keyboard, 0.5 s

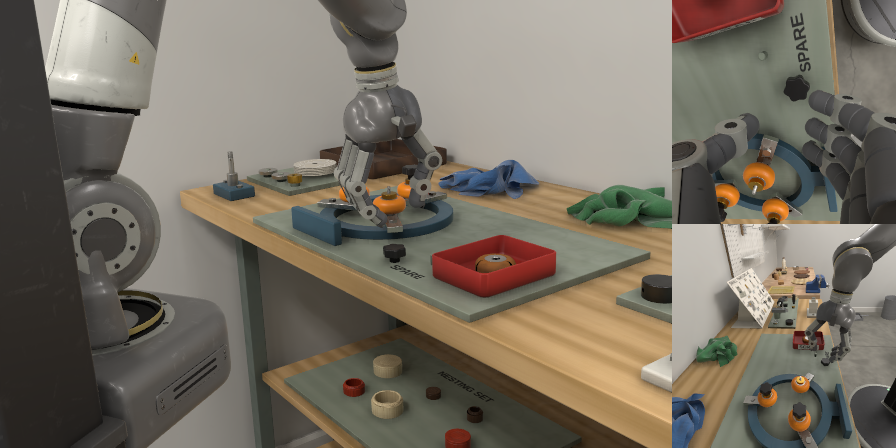R 69 288 1083, 10 99 12, -95 13 -27, 47, tips 0 -38 176, 30 33 178, 0 33 178, -30 33 178. Base. Camera 390, -2 28 96, 100 6 0

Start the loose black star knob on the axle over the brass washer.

> f7 s11 k4 q2 j3 x2 thumb 0 1 0
